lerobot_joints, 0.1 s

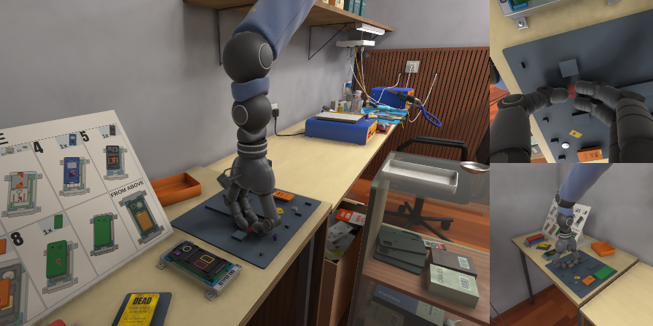R joints 100 9 -130 113 -51 -6 -167, 584 32 787, 0 0 -100, 100 -7 0, 8, tips 0 -16 158, 15 15 160, -15 15 160. Torso joints 742. Camera 208 387 1150, 69 -62 -37, -67 -74 -2
{"j1.pos": 99.6, "j2.pos": 9.0, "j3.pos": -129.8, "j4.pos": 113.4, "j5.pos": -51.2, "j6.pos": -5.7, "j7.pos": -166.8, "grip.pos": 5, "thumb_x.pos": 0.0, "thumb_y.pos": -16.0, "thumb_z.pos": 158.2, "index_x.pos": 15.2, "index_y.pos": 14.6, "index_z.pos": 159.8, "middle_x.pos": -15.2, "middle_y.pos": 14.7, "middle_z.pos": 159.7, "t1.pos": 741.6}

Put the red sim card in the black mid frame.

{"j1.pos": 100.1, "j2.pos": 9.2, "j3.pos": -129.3, "j4.pos": 113.8, "j5.pos": -51.6, "j6.pos": -5.2, "j7.pos": -165.6, "grip.pos": 4, "thumb_x.pos": 0.0, "thumb_y.pos": -15.0, "thumb_z.pos": 157.4, "index_x.pos": 15.2, "index_y.pos": 13.9, "index_z.pos": 158.8, "middle_x.pos": -15.2, "middle_y.pos": 14.0, "middle_z.pos": 158.8, "t1.pos": 741.6}
